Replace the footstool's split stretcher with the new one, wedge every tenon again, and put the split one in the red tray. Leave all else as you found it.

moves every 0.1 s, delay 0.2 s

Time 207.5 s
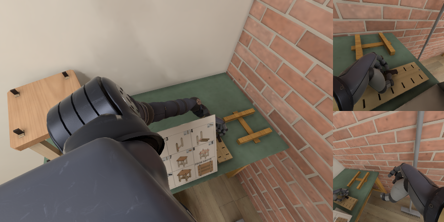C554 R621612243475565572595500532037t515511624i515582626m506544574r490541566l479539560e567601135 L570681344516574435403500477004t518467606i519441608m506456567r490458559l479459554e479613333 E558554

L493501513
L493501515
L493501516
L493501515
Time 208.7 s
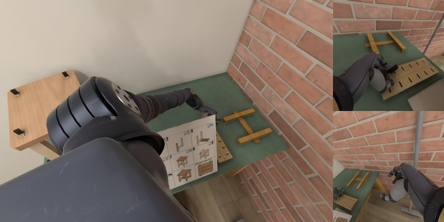C554 R621612243475565572595500532037t515511624i515582626m506544574r490541566l479539560e567601135 L564681360516574435403500476004t518467607i519441608m506456567r490458559l479459554e485609337 E558554

hold
Lt499498499i500503499r500500501
L500501499m500501501l500501501
L501501498
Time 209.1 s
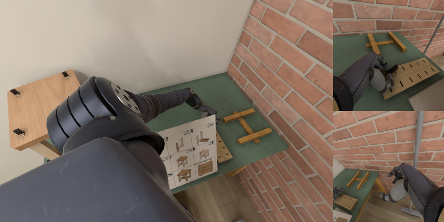C554 R621612243475565572595500532037t515511624i515582626m506544574r490541566l479539560e567601135 L563681360516574435403500476004t518467607i519441608m506456567r490458559l479459554e486608338 E558554

L501501498
L501501497
hold
hold
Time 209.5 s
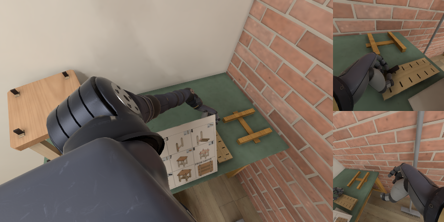C554 R621612243475565572595500532037t515511624i515582626m506544574r490541566l479539560e567601135 L564681360516574435403500476004t518467607i518441608m506456568r490459560l479460555e485609338 E558554

hold
L500501499
L501501499
L501501499
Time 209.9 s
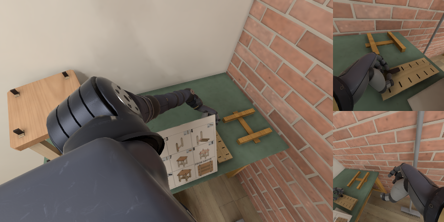C554 R621612243475565572595500532037t515511624i515582626m506544574r490541566l479539560e567601135 L564681359516574435403500476003t518467607i518441608m506457568r490459560l478460555e485609337 E558554

L501501499
L500501499
hold
hold
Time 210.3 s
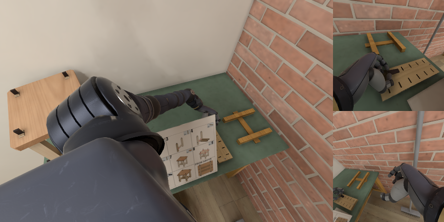C554 R621612243475565572595500532037t515511624i515582626m506544574r490541566l479539560e567601135 L564681359516574435403500476004t518467607i518441608m506457568r490459560l478460555e485609337 E558554

hold
R500496500e500496500 L500496499e498496501
R500488500e500488500 L500489499e498488501
R500479500e501481500 L500480500e498481501
R500474500e502478500 L500474500e496479501
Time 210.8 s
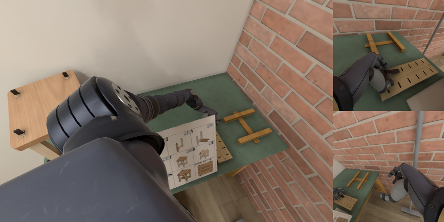C554 R621612243475565572595500532037t515511624i515582626m506544574r490541566l479539560e567602135 L564681358516574435403500476004t517467607i518441608m506457568r490459560l478460555e485609337 E558554

R500475500e502478500 L500474500e496479500
R500478500e500479500 L500478500e498479500
R500480500e499480500 L500480500e500480500
R500481500e499480500 L500481500e500480500
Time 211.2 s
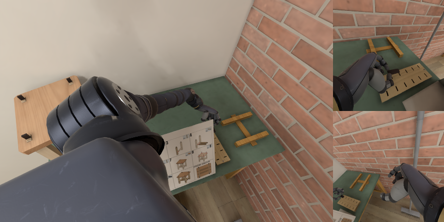C554 R621610244475565572595500532037t515511624i515582626m506544574r490541566l479539560e568602135 L564679359516574435403500476004t517467607i518441608m506457568r490459560l478460555e483610338 E558554

R499481500e499480500 L500481500e501480499
R499485500e498481500 L499485500e505480499
Re497488500 L500492500e506487498
R500499500 Le503495499
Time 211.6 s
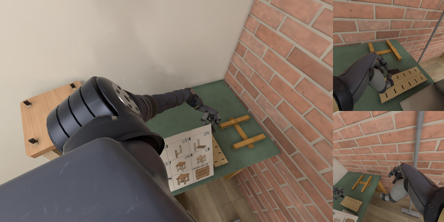C554 R621611243475565572595500532037t515511624i515582626m506544574r490541566l479539560e568602135 L564680359516574435403500476004t517467607i518441608m506457568r490459560l478460555e483610338 E558554

hold
R501499500
hold
L500499500501500501500
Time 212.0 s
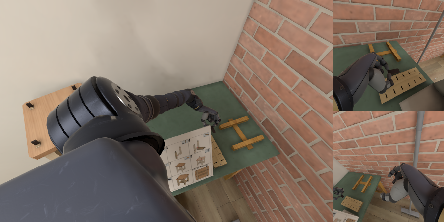C554 R620612244475565572595500532037t515511624i515582626m506544574r490541566l479539560e567601135 L564681359516574435403500476004t517467607i518441608m506457568r490459560l478460555e485609337 E558554

L504495504507500503500
L508490508513500505500
L511487511516499506500
L512487510517499506500
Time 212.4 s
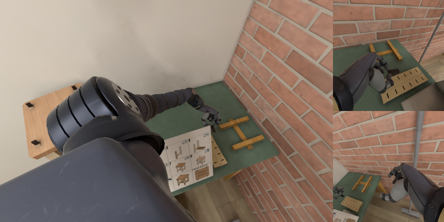C554 R621612243475565572595500532037t515511624i515582626m506544574r490541566l479539560e567601135 L565680360513579440403499476004t517467607i518441608m506457568r490459560l478460555e483608338 E558554

L512487507518500506500
L512488504518500506500
L511490499517499506500
L511492494517499506500
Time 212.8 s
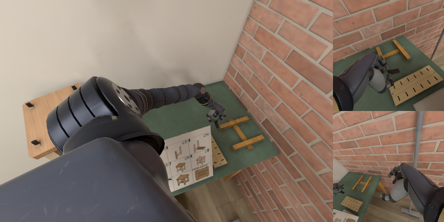C554 R621612243475565572595500532037t515511624i515582626m506544574r490541566l479539560e567601135 L570675365506592462403496475004t517467607i518441608m506457568r490459560l478460555e478605342 E558554

L511493489517500507500
L511494487518500507500
L510495485518499506500
L510495485517499506500
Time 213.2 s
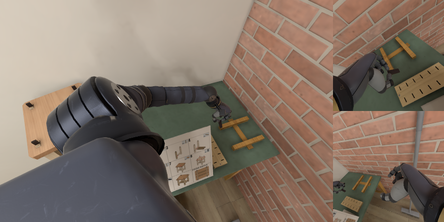C554 R621612243475565572595500532037t515511624i515582626m506544574r490541566l479539560e567601135 L574672362497599487404493473004t517467607i518441608m506457568r490459560l479460555e478603344 E558554

L510496485517500507500
L510496486518500507500
L510497484518499507500
L508499483518499506500
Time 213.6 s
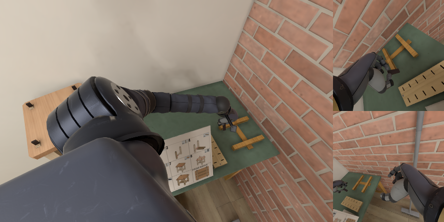C554 R621612243475565572595500532037t515511624i515582626m506544574r490541566l479539560e567601135 L578670357488598512405492470003t517467607i518441608m506457568r490459560l479460555e481605341 E558554

L505502482518500506500
L503505480518500507500
L502506479518500507500e519508483
L501507479517500507500
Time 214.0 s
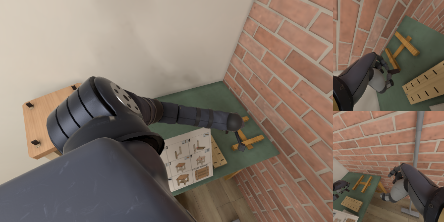C554 R621612243475565572595500532037t515511624i515582626m506544574r490541566l479539560e567601135 L581670351479590537406491467004t517467607i518441608m506457568r490459560l479460555e488610335 E558554

L500509480517499507500
L498512479517499507500
L491517483516500506500
L484523488513500505500
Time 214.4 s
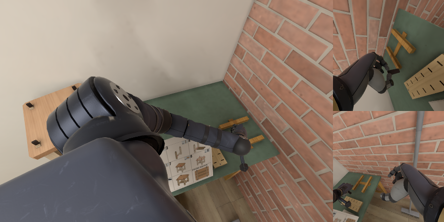C554 R621613243475565572595500532037t515511624i515582626m506544574r490541566l479539560e567601135 L580673343470576558407491464004t517467607i518441608m506457568r490459560l479460555e496614327 E558554

L481525493509500503500
L482524497506500502500
L488521499
L495518499501500501500
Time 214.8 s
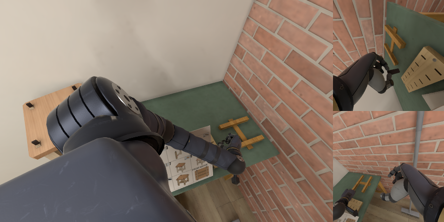C554 R621613244475565572595500532037t515511624i515582626m506544574r490541566l479539560e567601135 L574682339465563570408491462004t517467607i518441608m506457568r490459560l479460555e497618319 E558554

L499515499
L499513500
L500508500
hold
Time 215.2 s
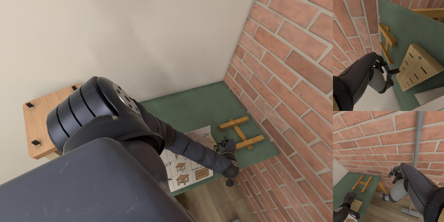C554 R621613243475565572595500532037t515511624i515582626m506544574r490541566l479539560e567601135 L572690338464561571408491462004t517467607i518441608m506457568r490459560l479460555e498620316 E558554

hold
L500502501
L501504502
L501504501
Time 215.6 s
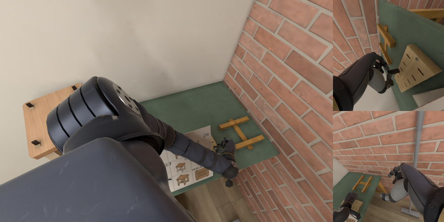C554 R621612243475565572595500532037t515511624i515582626m506544574r490541566l479539560e567601135 L572691338465561571408491462004t517467607i518441608m506457568r490459560l479460555e498620315 E558554

L501504500
L500504500
L500503500
L500503500
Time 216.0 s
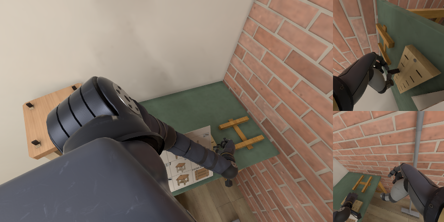C554 R621613243475565572595500532037t515511624i515582626m506544574r490541566l479539560e567601135 L572693339465561571408491462004t517467607i518441608m506457568r490459560l479460555e499620314 E558554

L500503500
hold
hold
hold
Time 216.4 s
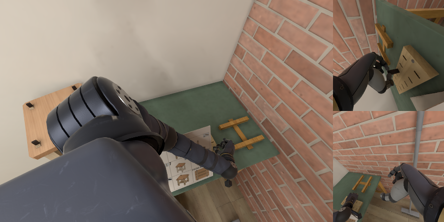C554 R621613243475565572595500532037t515511624i515582626m506544574r490541566l479539560e567601135 L572694339464561571408491462004t517467607i518441608m506457568r490459560l479460555e500620313 E558554

L499501500500500498500
L499502500500500497500
L499503500500500497500
L499503500501499498500
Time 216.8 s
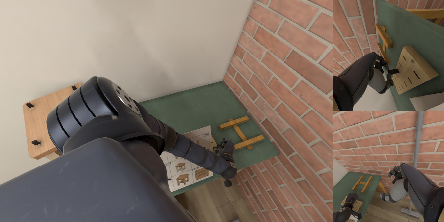C554 R621613243475565572595500532037t515511624i515582626m506544574r490541566l479539560e567601135 L572695339466562571408492462004t517467607i518441608m506457568r490459560l479460555e500620313 E558554

L499503499501499498500
L499503499500500497500
hold
hold
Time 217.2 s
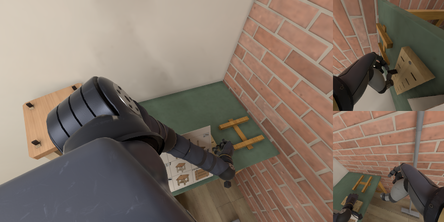C554 R621613243475565572595500532037t515511624i515582626m506544574r490541566l479539560e567601135 L572696338467562571408496461003t517467607i518441608m506457568r490459560l479460555e499620313 E558554

hold
Lt500499499i500502499
Lt499500500i500501500
Lt500502500i500498500
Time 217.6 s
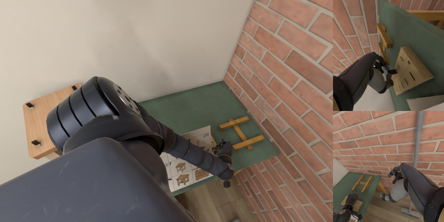C554 R621612243475565572595500532037t515511624i515582626m506544574r490541566l479539560e567601135 L572696339468563571408497461004t517467607i518441608m506457568r490459560l479460555e499621313 E558554

Lt500503500i500497500
Lt500505500i499493500m500500501r500500501
Lt500506500i499492500m500500503r500500502l500500502
Lm500500505l500501504
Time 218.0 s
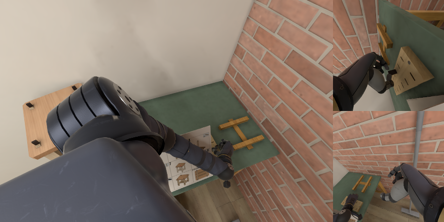C554 R621613243475565572595500532037t515511624i515582626m506544574r490541566l479539560e567601135 L572696339468563571408497461007t517469607i518439608m506457568r490459560l479460555e499621313 E558554

Lm500500505r500500502
Lr500500502
Lm500500502l501500502
Lr500500502
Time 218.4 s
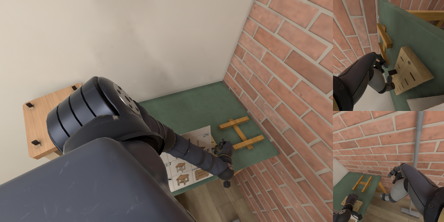C554 R621613243475565572595500532037t515511624i515582626m506544574r490541566l479539560e567601135 L572696339468563571408497461016t517475607i517432608m506457573r490459563l478461558e499621313 E558554

hold
Lr500500502
Lr500501501
hold
L500496500r500501501
L500489500
L501482499e496497510
L505478498e499497510
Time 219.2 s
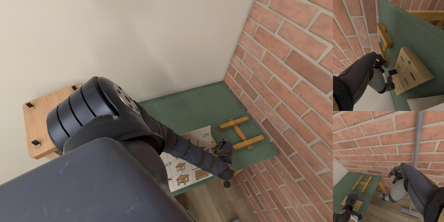C554 R621613243475565572595500532037t515511624i515582626m506544574r490541566l479539560e567601135 L572696339468563571408497461016t517475607i517432608m506457574r490460566l479461560e498620313 E558554

L508471499498498498500e498496511
L509464502495496495500
L507458507492494493500
L504456509489493491500
